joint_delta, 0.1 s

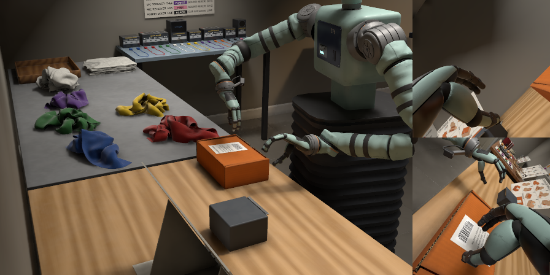R joints 59 34 -62 96 102 -69 -13, 414 11 140, 0 0 -100, -8 100 0, 50, tips 13 8 104, 18 71 105, 4 71 106. L joints -11 44 -45 123 77 75 -100, 356 254 123, 82 19 -53, -53 -6 -84, 49, tips 12 -9 105, 18 -70 106, 3 -70 106. Torso joints 321. Base. Camera 768 1468 686, -16 -92 -37, -98 18 -2

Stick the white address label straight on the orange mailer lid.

R489573528521568476452501t500499500i500500500m500500500 L485536516522512501514501t500501500i500500500m500500500 B500500500
